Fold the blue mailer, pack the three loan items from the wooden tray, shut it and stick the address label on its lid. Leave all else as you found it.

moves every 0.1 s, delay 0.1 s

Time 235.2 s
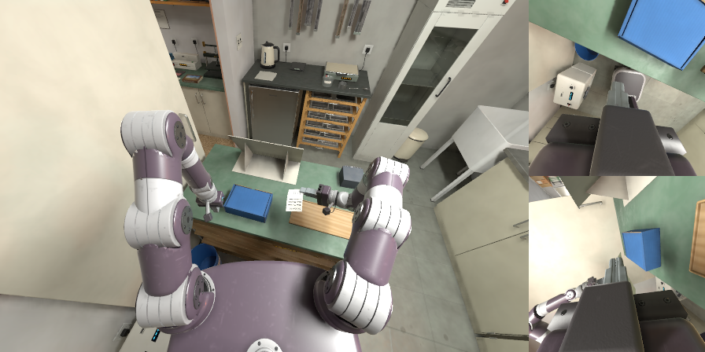C552 R543684368413526543523597488000e585603327 L450683342500599511600500498000e450559315 E500552

hold
R478504505 L507507519498506500500
R459508511 L516514538495512501500
R449511515 L519518547493514501500
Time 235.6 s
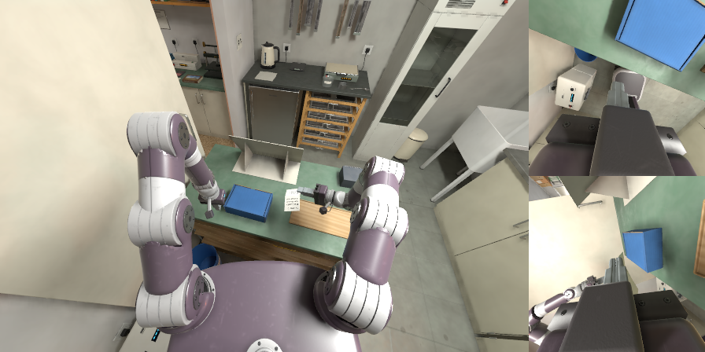C552 R538686370413526543523597488000e584603329 L452685347501600508600500493000e452561318 E500552

R448512516 L519518547494513501500
R449511514 L520519538497510500500
R450511512501500500500 L520520529498507500500
R457510509 L520521521
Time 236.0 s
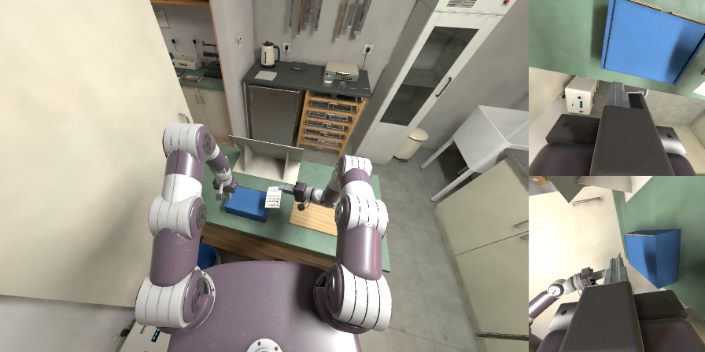C553 R517691376413526542523596488000e567608333 L461693364500600500597500476000e458574326 E500552

R463510508 L519521516
R468511508 L512514509
R470512508
R473510507500500500500
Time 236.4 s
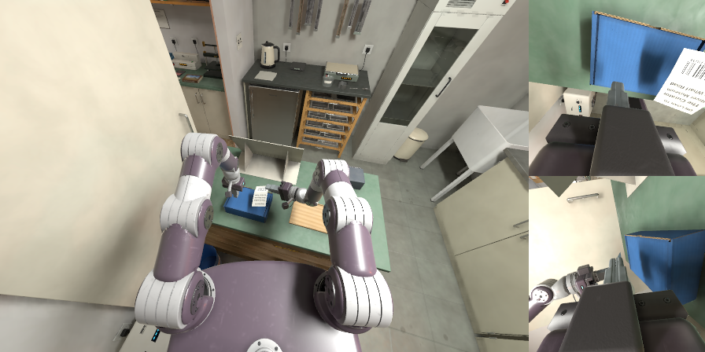C552 R502696380413526542524597489000e554613336 L467701371500600499597500474000e462585332 E500552

R477508505
R484506503
R490503502
R495501501
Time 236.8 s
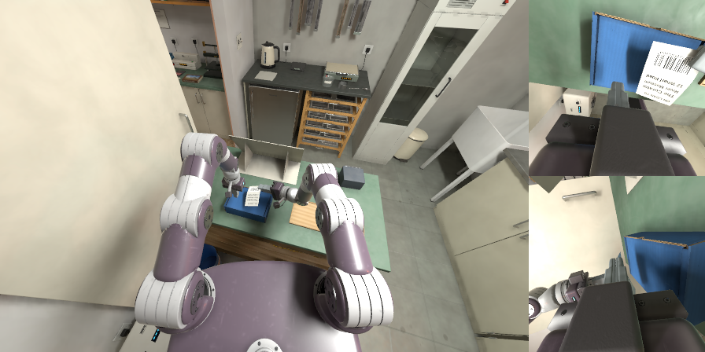C552 R494700383413526542524597489000e547618337 L467700371500600500597500474000e463585332 E500552

hold
hold
hold
R497507499 L511506500
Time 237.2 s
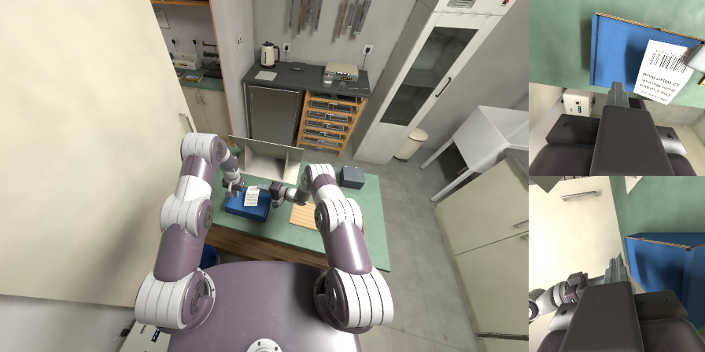C552 R493700383413526542524596489000e545619336 L467700371500600500597500475000e462585332 E500552

R495515500500501500500 L521512501
R496517500 L517509501
R499514500
R501512499
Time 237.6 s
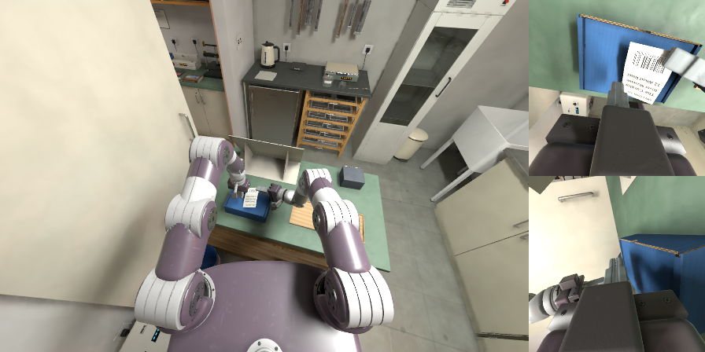C552 R491706383413526543523597488000e544624336 L473704371500600500597500475000e466589332 E500552

R503511498
R504509498
R504508498 L502502498
R504508499 L514512496
